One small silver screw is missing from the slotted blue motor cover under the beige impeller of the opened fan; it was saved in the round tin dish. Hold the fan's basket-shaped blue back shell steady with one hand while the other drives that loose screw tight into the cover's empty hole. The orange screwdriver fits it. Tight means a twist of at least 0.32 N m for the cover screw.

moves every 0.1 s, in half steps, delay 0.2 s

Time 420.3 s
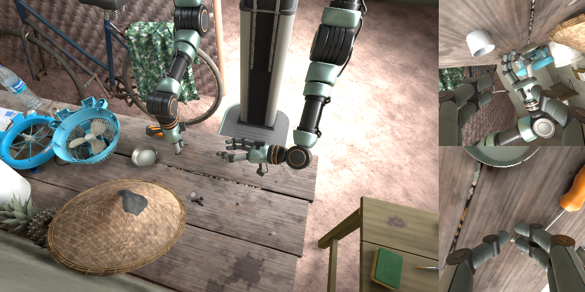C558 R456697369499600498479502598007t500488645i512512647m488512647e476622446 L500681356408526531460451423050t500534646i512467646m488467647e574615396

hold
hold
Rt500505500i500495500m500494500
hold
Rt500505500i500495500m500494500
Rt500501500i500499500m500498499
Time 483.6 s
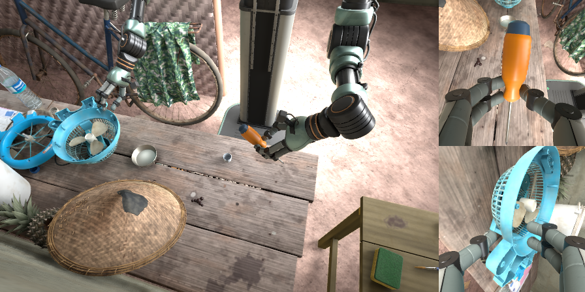C558 R394671400450560438476421443040t500471646i512527647m488528646e435599506 L527649340432571520528500596014t500516645i512485647m488484646e588620404

hold
hold
R502496502
hold
hold
R502498502
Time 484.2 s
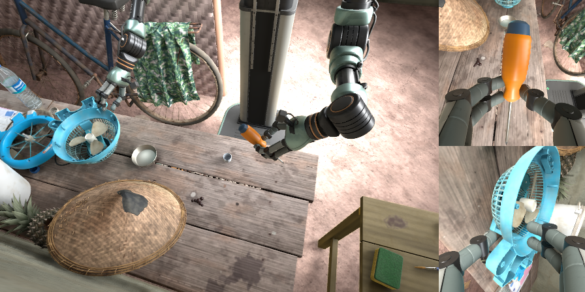C558 R394671400450560438476422443040t500471646i512527647m488528646e435598506 L526649341432571520528500596014t500516645i512485647m488484646e588620404

hold
R502498500t500501500
R499506496t500505499i500497500m500498500
R497514492t500502500i500499500
R496520489t500504499i500497500m500497500
R496522489t500499500i500500501m500499500
R498520488500502500500i500501500
R499514492i500501500
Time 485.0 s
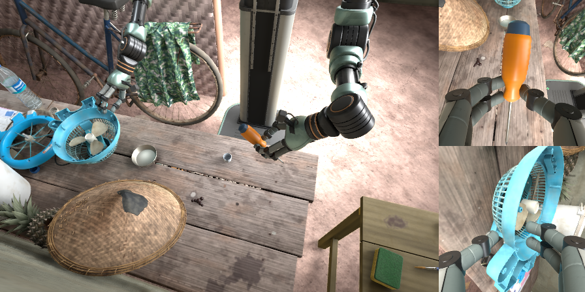C558 R393675398450560438476422443034t500474645i512526647m488526646e439603503 L526649341432571520528500596014t500516645i512485647m488484646e588620404

R499508496 Lt500475488i500522490
hold
hold
hold
Rt500504500i500495500m500496500
